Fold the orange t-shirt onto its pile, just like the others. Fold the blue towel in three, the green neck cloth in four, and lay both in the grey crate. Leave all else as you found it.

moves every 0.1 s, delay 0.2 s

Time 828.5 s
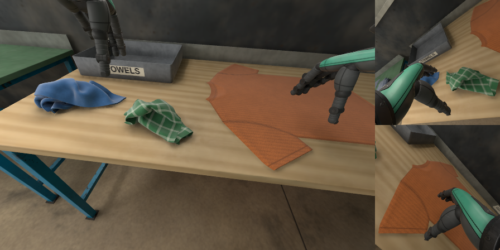C541 R577544325500600500489500599096t515488623i521606624m504606625r487607622l472604602e626537242 L463526330500600499511499401096t515512623i521394624m504394625r487393622l472396602e400513265 E493521

hold
E490499
E466497
E432494
E400491
E379489
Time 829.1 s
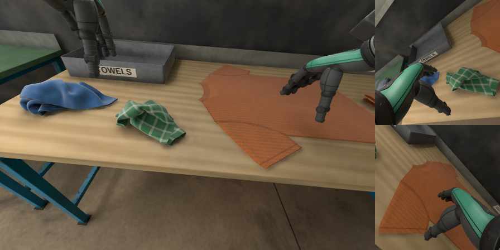C541 R570544330500600500482500598096t515488623i521606624m504606625r487607622l472604602e625537251 L456527327500600499518499402096t515512623i521394624m504394625r487393622l472396602e397513257 E489521

E373489
E384490
E411493
E446496
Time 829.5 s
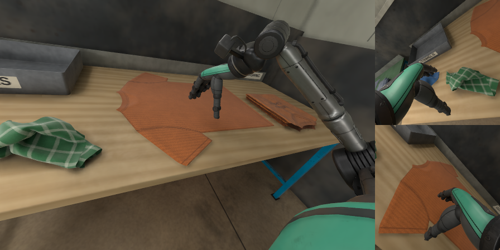C532 R507547351500600500433500574096t515488623i521606624m504606625r487607622l472604602e595540313 L411530290500600499566499425096t515512623i521394624m504394625r487393622l472396602e397516199 E456518

hold
hold
hold
hold
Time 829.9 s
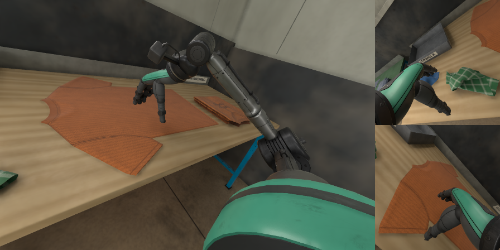C528 R485549350500600500421500561096t515488623i521606624m504606625r487607622l472604602e578542329 L401531273500600499579499439096t515512623i521394624m504394625r487393622l472396602e404517181 E446517

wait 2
R500499500 L500499500
R501494499e500497500 L501494499e500501503
R501486499e500492499 L502486498e501500505
R502479499501500501500e498487498 L502479498501500501500e503494505
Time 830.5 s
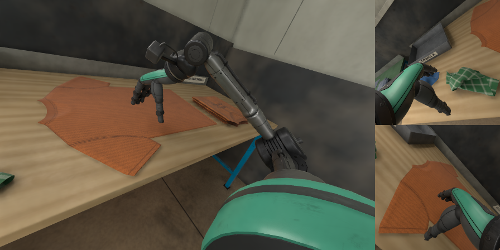C528 R484549350500600500420500561096t515488623i521606624m504606625r487607622l472604602e578542329 L401531272500600499579499439096t515512623i521394624m504394625r487393622l472396602e405517181 E446517

R502475498e497485498 L502474499e506488505
R501473498e493485500 L502473499e507486506
R499473500e494483499 L500474500e507483504
R499477500e496482498 L499478500e507483503
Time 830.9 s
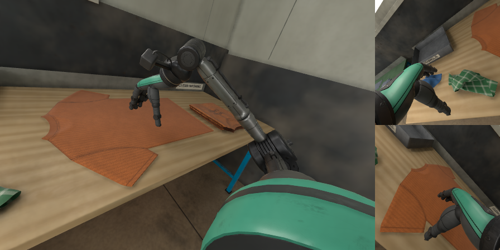C526 R479550353499600501420499560096t515488623i521606624m504606625r487607622l472604602e571548333 L397531274499600500580501440096t515512623i521394624m504394625r487393622l472396602e402526186 E446517

R500479500e498482497 L500479500e507483502
R500480500e499481497 L501479500e507483501
R500481500e499482497 L500480500e507484501
R500480500e499482497 L499482500e507485501
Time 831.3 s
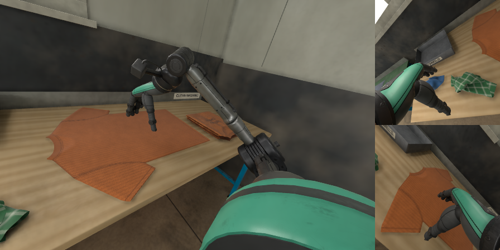C525 R473552357499600500419499559096t515488623i521606624m504606625r487607622l472604602e563553337 L392534277499600500580501440096t515512623i521394624m504394625r487393622l472396602e401531190 E446517

R499481500e499481497 L499482500e507485501
R499481500e499482497 L499482500e507485502
R500482499e498483497 L500482500e507485503
R500482500e498483497 L500482500e507486504
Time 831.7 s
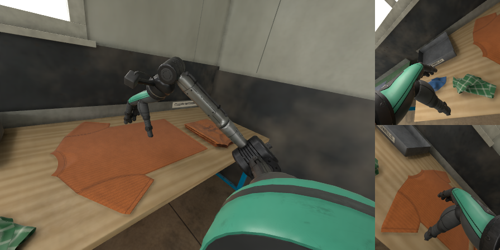C523 R468554360499600500419499559096t515488623i521606624m504606625r487607622l472604602e557556339 L387536280499600500581501441096t515512623i521394624m504394625r487393622l472396602e399535194 E446517

R499483501e498483497 L499483501e507488505
R499487501500500499500e499484496 L499487501500500500500e507490504
R499493500e500488496 L499494501499500499500e506496504
R499499500e500496498 L499499500e503503504
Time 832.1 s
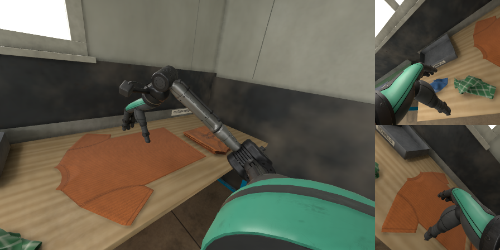C521 R462558364500600500419499558096t515488623i521606624m504606625r487607622l472604602e551558341 L382540283500600500581500441096t515512623i521394624m504394625r487393622l472396602e398540198 E446517

hold
hold
hold
hold
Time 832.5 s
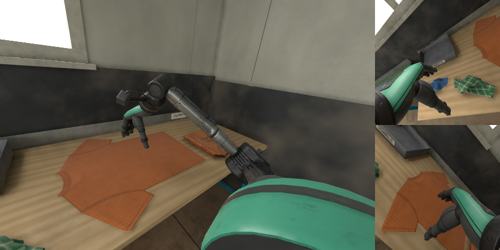C521 R461560364500600500419500558096t515488623i521606624m504606625r487607622l472604602e550560341 L381543284500600499581499441096t515512623i521394624m504394625r487393622l472396602e398543200 E446517

B500499500
B500495499
B499489497
B499482494
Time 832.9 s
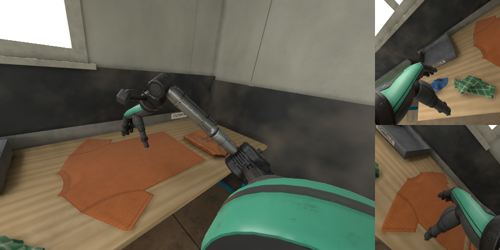C521 R461560364500600500419500558096t515488623i521606624m504606625r487607622l472604602e550560341 L381542284500600499581499441096t515512623i521394624m504394625r487393622l472396602e398543200 E446517

R503500502 B498475492
B498469491
B498464490
L501499501 B497459488
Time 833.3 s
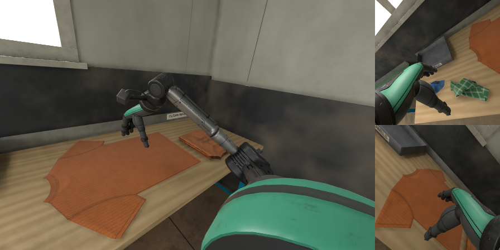C521 R461560364500600500419500558096t515488623i521606624m504606625r487607622l472604602e551560341 L381542284500600499581499441096t515512623i521394624m504394625r487393622l472396602e399543200 E446517

B496454487
B496450486
B497446484
B496444483
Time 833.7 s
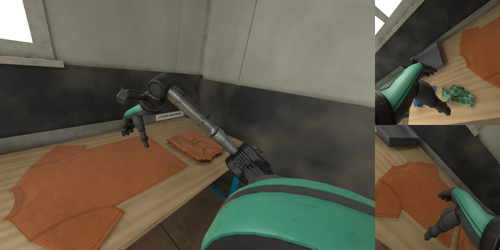C521 R461560364500600500419500558096t515488623i521606624m504606625r487607622l472604602e549560339 L381542284500600499581499441096t515512623i521394624m504394625r487393622l472396602e397543198 E446517

B496443483
B496442483
B496441483
B496442484
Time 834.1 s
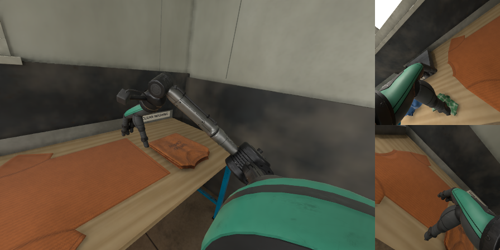C521 R461560364500600500419500558096t515488623i521606624m504606625r487607622l472604602e548559338 L381542284500600499581499441096t515512623i521394624m504394625r487393622l472396602e397542197 E446517

B496444484
B496447484
B496450485
B497453487
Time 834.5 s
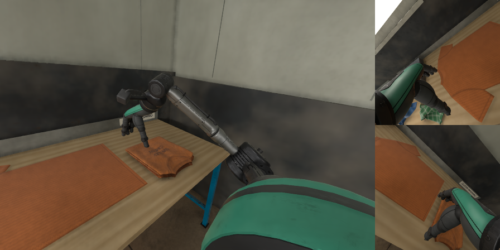C521 R461560364500600500419500558096t515488623i521606624m504606625r487607622l472604602e548559338 L381542284500600499581499441096t515512623i521394624m504394625r487393622l472396602e397542197 E446517

B497457488
B497463489
B498468491
B499474493
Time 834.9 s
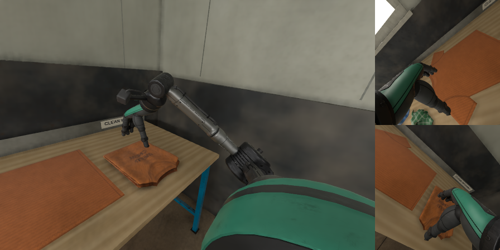C521 R461560364500600500419500558096t515488623i521606624m504606625r487607622l472604602e550559340 L381542284500600499581499441096t515512623i521394624m504394625r487393622l472396602e398542199 E446517

B499481494
B499488496
B500494498
hold
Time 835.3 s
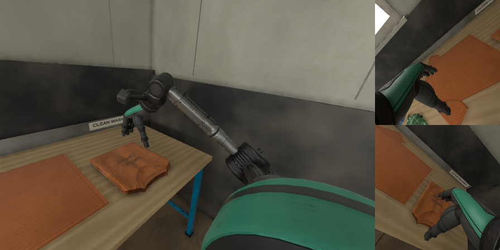C521 R461560364500600500419500558096t515488623i521606624m504606625r487607622l472604602e550559340 L381542284500600499581499441096t515512623i521394624m504394625r487393622l472396602e398542199 E446517

hold
hold
hold
hold
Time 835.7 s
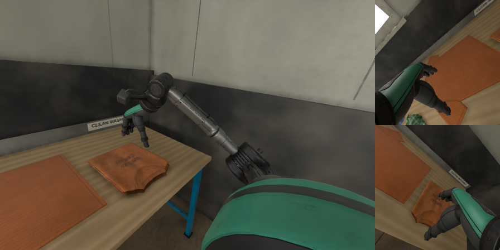C521 R461560364500600500419500558096t515488623i521606624m504606625r487607622l472604602e551560341 L381542284500600499581499441096t515512623i521394624m504394625r487393622l472396602e399542200 E446517

hold
hold
E501500
E513506
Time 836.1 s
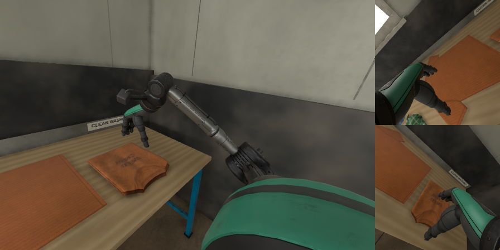C521 R461560364500600500419500558096t515488623i521606624m504606625r487607622l472604602e550559341 L381542284500600499581499441096t515512623i521394624m504394625r487393622l472396602e398542200 E446517

E539519
E573537
E605553
E627564
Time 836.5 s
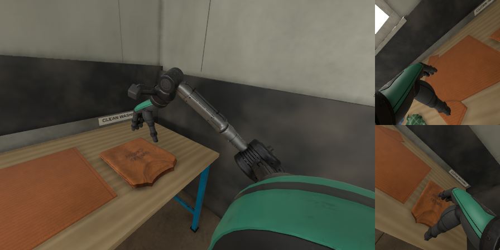C524 R474559367500600500424500565096t515488623i521606624m504606625r487607622l472604602e560558336 L386541294500600499575499434096t515512623i521394624m504394625r487393622l472396602e396541209 E451520

E636568
E629565
E607555
E574538
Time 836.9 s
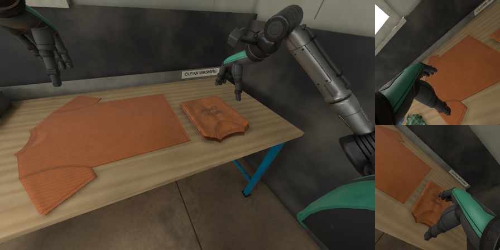C542 R547553363500600500468500595096t515488623i521606624m504606625r487607622l472604602e606552293 L435535345500600499531499405096t515512623i521394624m504394625r487393622l472396602e401535267 E481535

hold
hold
hold
hold
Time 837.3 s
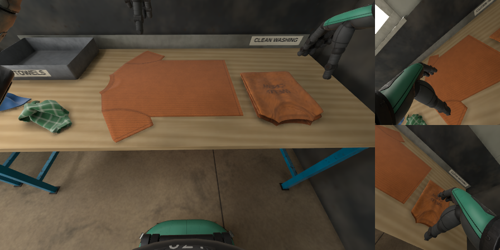C552 R586549344500600500499500600096t515488623i521606624m504606625r487607622l472604602e620549258 L474532361499600499500499400096t515512623i521394624m504394625r487393622l472396602e417532297 E499544

hold
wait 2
R493506505t500505501i500495501m500494500r500495500l500496502 L492508495t500495501i500505501m500506500r500506500l500504502
R486512511t500511501i500489501m500489500r500489500l500492504 L483517489500501500500t500489501i500511501m500511500r500511500l500508504
R480517514t500511501i500488501m500488500r500488500l500493504 L477524487500502500500t500488501i500512501m500512500r500512500l500507504
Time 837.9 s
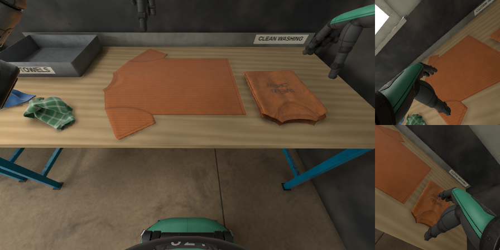C552 R587550344500600500500500600096t515488623i521605624m504606625r487606622l472604602e621549257 L475532362499600499499499400096t515512623i521395624m504394625r488393622l472396602e418532298 E500545

R478519516t500512500i500488500m500488500r500488500l500495502 L475527486500502500500t500487500i500512500m500512500r500512500l500505502
R477523517t500512500i500489500m500488500r500488500l501494503 L474531484500502500500t500488500i500511500m500512500r500512500l501506503
R477526517t500512500i500489500m500488500r500488500l501492503 L473534483500503500500t500488500i500511500m500512500r500512500l501508503
R478529516t500502500i500499500m500496500r500494500l500490502 L473537483500503500500t500499500i500501500m500504500r500506500l500510502
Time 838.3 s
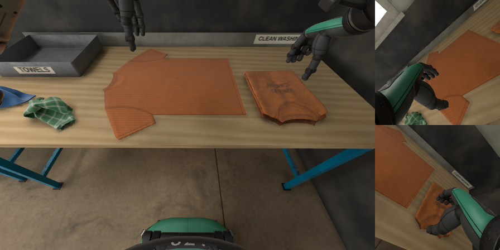C552 R579558350500600500500500600071t515503624i521589626m504590625r488591622l472595607e617553263 L465543356499600500497500400070t515496624i521411626m504410625r488410622l472405607e407540293 E500545

R479530516t500510500i500496500m500498500r500495500l500490501 L473540484499503499500t500490500i500504500m500502500r500505500l500510501
R479532516t500501500i500498500m500498500r500498500l500499500 L474543485499503499500t500499500i500502500m500502500r500502500l500501500e469512462
R480534515t500503500i500495500m500495500r500496500l500497500 L475544485500503500500t500497500i500505500m500505500r500504500l500503500
R483536513t500501500i500499500m500499500l500496500 L476545486500503500500t500499500i500501500m500501500l500504500
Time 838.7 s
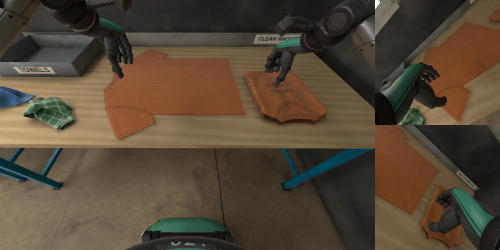C552 R570570358500600500500500600053t515514625i521582626m504583625r488581622l472583609e611559268 L453560349500600500492500400053t515486625i521418626m504417625r488419622l473417609e393549279 E500545

R486537512t501517497i500491499m500496499 L478546488500503500500t501483497i500509499m500504499
R488536510t500501500i500498500m500498500l500500499 L481546489500503500500t500499500i500502500m500502500l500500499
R490536508t500505500i500496500m500496500l500500499 L483545490500502500500t500494499i500505499m500504499l500500499
R492535507t499494501i500502500m500499500 L485544492500501500500t499507501i500498500m500500501
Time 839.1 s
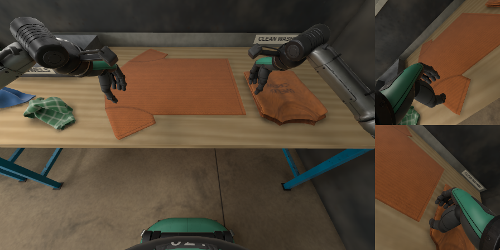C552 R563586364500600500500500600039t516523623i521575625m504578625r488578622l472580609e606565271 L443580343500600500488500401039t516477623i521425625m504422625r488422622l473420609e381552262 E500545

R493534505 L488542494
R495532504t500496500i500502500m500501500l500500501 L490540495m500499500l500500501
R496531503 L491537496
R497527502 L493534497
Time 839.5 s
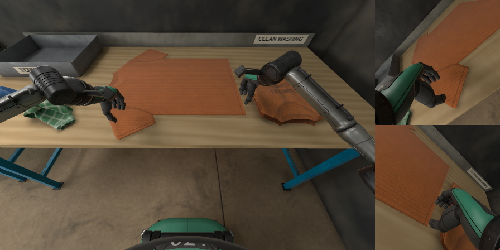C552 R559602367500600500500500600044t515518624i521576625m504577625r488578622l472580609e602571271 L437599340500600500486500401045t515483624i521424625m504422626r488422622l473420609e377551252 E500545

R499523501500500499500 L495528498
R500513501 L498516498
hold
hold
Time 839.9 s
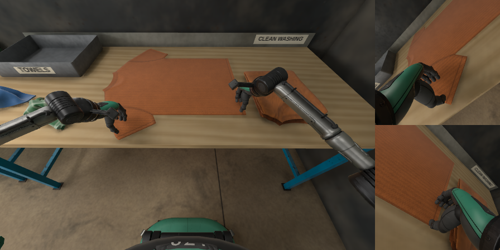C552 R558613368500600499500501600045t515517624i521577625m504577625r488578622l472580610e599575269 L435613338500600500486500401046t515484624i521423625m504423625r488422622l473420609e377553249 E500545

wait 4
L500499500
hold
hold
hold
R500502500 L500502501
R499506501 L500506501
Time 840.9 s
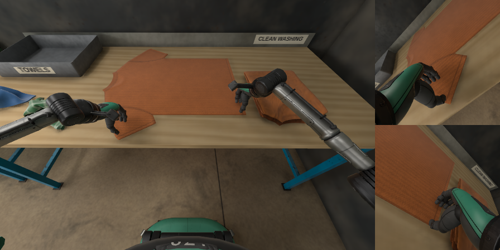C552 R558613368500600500500500600045t515517624i521577625m504577625r488578622l472580610e599575269 L435613338500600500486500401046t515484624i521423625m504423625r488422622l473420609e377553249 E500545

R499509502 L500509500
R499509503 L500510501
R500507502 L500508501
R500505501 L500505500
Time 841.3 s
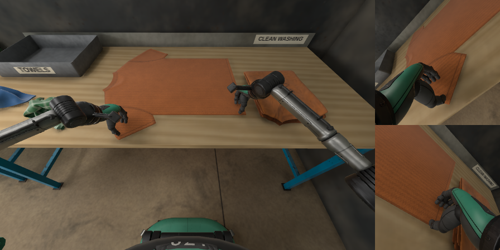C552 R558616368500600500501500600045t515517624i521577625m504577625r488578622l472580610e598576269 L435616338500600500486500401046t515484624i521423625m504423625r488422622l473420609e377554249 E500545

R500504500 L500503500
L500503500
Ri500502500 L500503500
Rm500501501 L500503500
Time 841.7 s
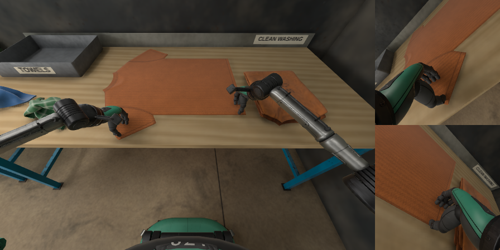C552 R558617369500600500501500600045t515517624i521576625m504577625r488578622l472580610e598576270 L435618339500600500486500401046t515484624i521423625m504423625r488422622l473420609e378556250 E500545

hold
L500502500
Lm500500501
hold
Ri501502501m500502501 Li500499500
Rt500505500i500496500m500495500r500495500l500497500 Lt500495500i500505500m500505500r500505500l500504500
L500503500
Rt500505500i500495500m500495500r500495500l500496500 Lt500495500m500505500r500505500l500504500
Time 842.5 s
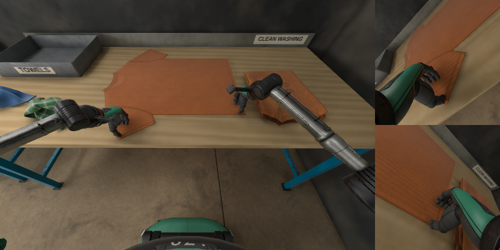C552 R558617369500600501501499600043t515517624i521576625m504576625r488577622l472579610e598576270 L434618339500600500486500401044t515483624i521424625m504423625r488424622l473421610e378556249 E500545

Rt500504500i500496500m500495500r500495500l500496500 Lt500495500i500505500m500505500r500505500l500504500
R500504499t500504500i500496500m500495500r500495500l500496500 L500504500m500505500r500505500l500504500
Rt500504500i500495500m500495500r500495500l500496500 Lt501495500i500505500m500505500r500505500l500504500
Rt500504500m500495500r500495500l500496500 Lt501495500i500505500m500505500r500505500l500504500
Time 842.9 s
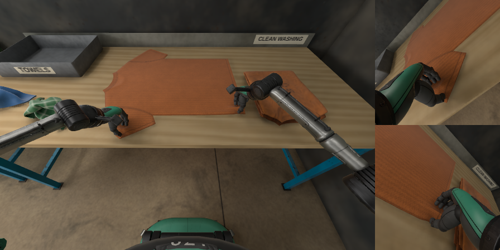C552 R558617369500600501501499600034t515522624i521572625m504570625r488570622l472574610e598576270 L435618339500600500486500401035t514479625i521429625m504429625r488430622l472426609e378556249 E500545

Rt500505500i500495500m500495500r500495500l500495500 L500503500t501494500i500505500m500505500r500505500l500505500
Rt500505500i500495500m500495500r500495500l500495500 Lt501494500i500505500m500505500r500505500l500505500
Rt500505500i500495500m500495500r500495500l500495500 Lt500494500i500505500m500505500r500505500l500506500
Rt500505500i500495500m500495500r500494500l500494500 Lt500494500i500506500m500505500r500505500l500506500
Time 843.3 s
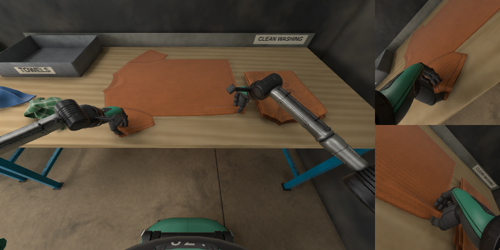C552 R558617369500600501500499600025t515526625i521567625m504565625r488564622l472569610e598576270 L435618339500600500486500401025t515475625i521435626m504434625r488436622l472432610e378556250 E500545

Rt500505500i500495500m500495500r500494500l500494500 Lt500494500i500506500m500506500r500505500l500506500
Rt500506500i500495500m500495500r500494500l500494500 L500504499t500494500i500506500m500506500r500505500l500506500
Rt500506500i500495500m500495500r500494500l501494500 Lt500493500i500507500m500506500r500505500l500506500
Rt500506500i500495500m500495500r500494500l501494500 Lt500493500i500507500m500506500r500505500l500506500
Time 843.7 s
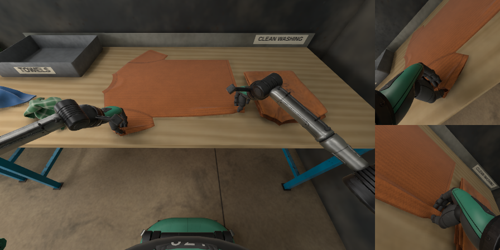C552 R558617369500600500500500600014t515531625i521561625m504559625r488557622l472561610e598576270 L435618339500600500486500401013t515468625i521441626m504440626r488443622l472440610e378556250 E500545

Rt500507500i500495500m500495500r500494500l500494500 Lt501493499i500507499m500506499r500506500l500506500
R500504500t500508499i500494500m500494500r500495499l500494500 Lt501492499i500508498m500506499r500506500l501506500
Ri500494500m500494500l500494499 Lt501492499m500506499
Rt500503499i500493499m500494500 Lt501497499i500503499m500506500
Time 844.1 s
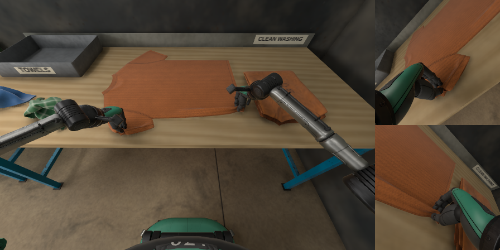C552 R558617369500600500501500600005t515535626i521556626m504554626r487549622l472554610e598576270 L435618339500600501486501401001t514463625i521448626m504447626r488450622l472447610e378556250 E500545

R501504499t501511497i500494498m500497498 L500504500t501489497i499507498m500503499l500501499
Rt503526491i499487495m500494496 Lt503474490i498515494m501506496
Rt505539481i498482491m501490494 L499503499t505461481i497521490m501509494
Rt506542478i498479490m501489494 Lt506458478i497524489m501510494
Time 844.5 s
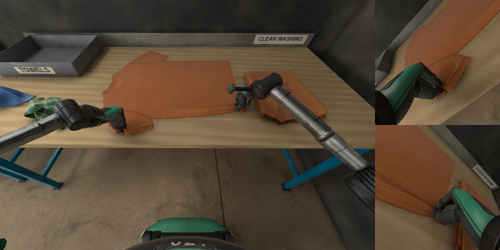C552 R558617369500600500500500600000t514536625i521550626m504551626r487547621l472549609e598576270 L435618339500600500486500401000t514463626i522449626m504450626r488453622l473451609e378556250 E500545

R500504500i497478489 L500504500
Rm502489494
Rt506540478 Lm500510494
hold
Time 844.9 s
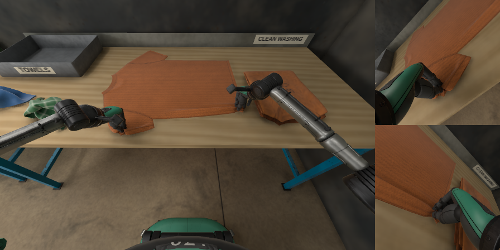C552 R558617369500600500501500600000t514540625i521552626m502549625r488547621l472549609e598576270 L435618339500600500486500401000t514461625i521449626m505450625r488453622l473451609e378556250 E500545

Rt505540478m500488494
hold
hold
R500504500
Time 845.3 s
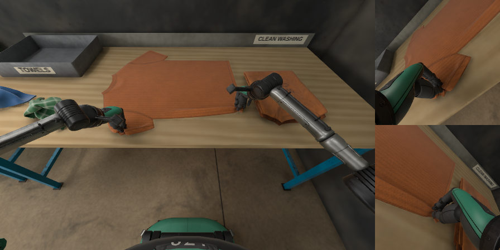C552 R558617369500600500501500600000t516540625i522552626m507550626r488547621l472549609e598576270 L435618339500600500486500401000t514461625i521448626m506450625r488453622l473451609e378556250 E500545

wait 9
R500498498498500500500 L500497498498501500500
R500492496497500500500 L500491496497501500500
R501489494496500500500 L500488494497500501500
R500489490495500501500 L500488490495500501500
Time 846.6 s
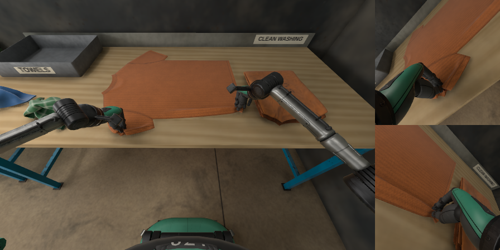C552 R558616368500600498501502600000t516540625i523552626m508550626r488547621l472549609e598576270 L435617338500600498485498401000t514461625i521448626m506450625r488453622l473451609e378555249 E500545

R500491486493500501500 L500490486494500501500
R501494484492500500500 L500493484493500501500
R500496482493500500500 L500496482492500501500
R500497481493500500500 L500497480492500501500
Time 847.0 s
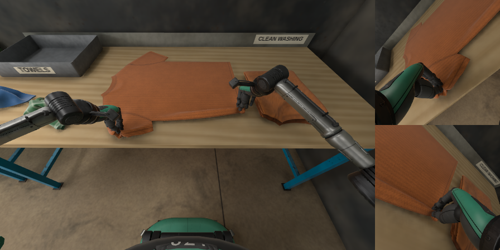C552 R558612363499599490500510600000t516540625i523552626m508550626r488547621l472549609e599574270 L435613333499600491486491401000t514461625i521448626m506450625r488453622l473451609e376553249 E500545

R500498481493500500500 L500498481493501501500
R500499484495500500500 L500499483495500501500
R500500491497500500500 L500500490497500501500
R500500497
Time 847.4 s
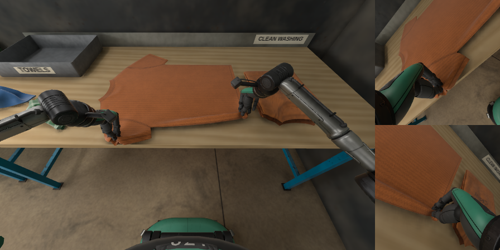C552 R558611354500598480500520598000t516540625i523552626m508551626r488547621l472549609e602573268 L434612324497598480486480403000t514461625i521448626m506450625r488453622l473451609e375549247 E500545

hold
L500500500
hold
hold
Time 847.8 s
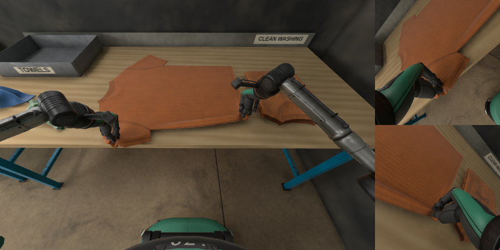C552 R558611353500598479500521598000t516540625i523552626m508551626r488547621l472549609e602573268 L434612323497598479485479403000t514461625i521448626m506450625r488453622l473451609e375549247 E500545

hold
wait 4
R500499493498500500500 L500500493497500500500
R500499486495500500500 L500499486495500500500
R501499482493500500500 L500498481494500501500
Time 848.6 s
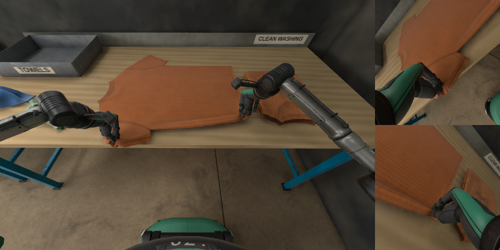C552 R558611353500598478500522598000t516540625i523552626m508551626r488547621l472549609e602573268 L434612323497598479485478403000t514461625i521448626m506450625r488453622l473451609e375549247 E500545

R501499479492500500500 L500498479492500501500
R500499476491500500500 L501499476491500501500
R500500475491500500500 L501499475491500501500
R500499475491500500500 L500498475490500501500
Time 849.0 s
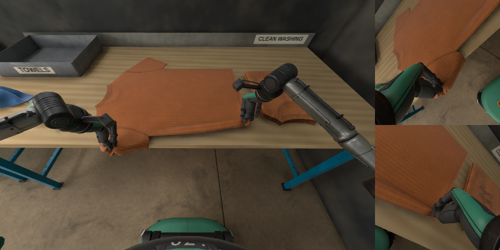C552 R558610344500595469500531595000t516540625i523552626m508551626r488547621l472549609e603573266 L434611314496595469486468406000t514461625i521448626m506450625r488453622l473451609e374547245 E500545

R500499475490500500500 L500498475490500501500
R500500476490500500500 L500498476491500502500
R500500478491500500500 L500499477492500501500
R501499481493500500500 L500499480493500501500
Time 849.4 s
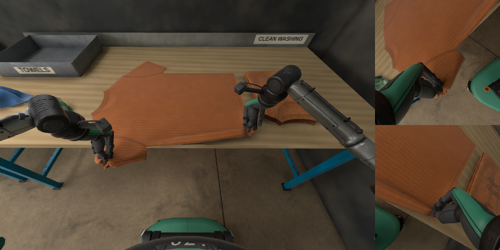C552 R558610333500590456500544590000t517540625i523552626m508551626r488547621l472549609e606573264 L434610302494590456487456411000t514461625i521448626m506450625r488453622l473451609e373544243 E500545

R500499485494500500500 L500499484494500501500
R500500491 L500499491496500500500
R500500497 L500500498498500500500
hold
